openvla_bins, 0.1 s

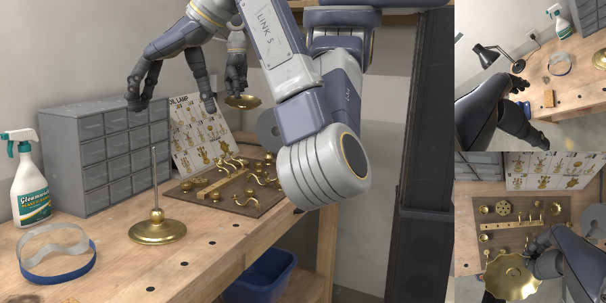R 31 -177 1416, 21 89 -39, -24 44 87, 0, tips 15 43 123, 22 52 125, 5 52 124, -10 43 56, -22 41 51. L -82 -74 702, 0 96 28, 96 8 -27, 96, tips 15 12 123, 21 -106 124, 4 -106 125, -13 -107 122, -28 -104 102. Base. Camera 536, 0 -96 -28

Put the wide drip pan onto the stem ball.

114 133 112 114 134 126 0 128 128 128 128 128 128 128 128 128 128 128 128 128 128 128 128 128 128 128 128 128 255 128 128 128 128 128 128 128 128 128 128 128 128 128 128 128 128 128 128
